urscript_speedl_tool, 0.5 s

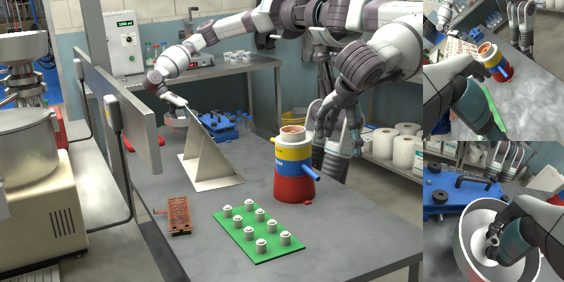R -207 623 2056, 1 100 0, 93 -1 -36, 13, tips 21 38 153, 34 73 155, 9 70 154. L 300 411 1058, -1 100 0, 24 0 -97, 119, tips 21 22 147, 30 -137 149, 5 -138 150. Base. Camera 716, -3 34 94, 100 9 0

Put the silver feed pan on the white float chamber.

speedl(in_tool([0.001, 0.004, -0.218, 0.00, 0.00, 0.00]), a=5) # right
rq_move(255) # right
set_thumb([-0.001, 0.008, -0.003]) # right
set_index([-0.001, -0.004, -0.002]) # right
set_middle([0.000, -0.002, 0.000]) # right
speedl(in_tool([0.000, 0.000, 0.000, 0.00, 0.00, 0.00]), a=5) # left
rq_move(0) # left
set_thumb([0.000, 0.000, 0.000]) # left
set_index([0.000, 0.000, 0.000]) # left
set_middle([0.000, 0.000, 0.000]) # left
set_base([0.000, 0.000, 0.000])
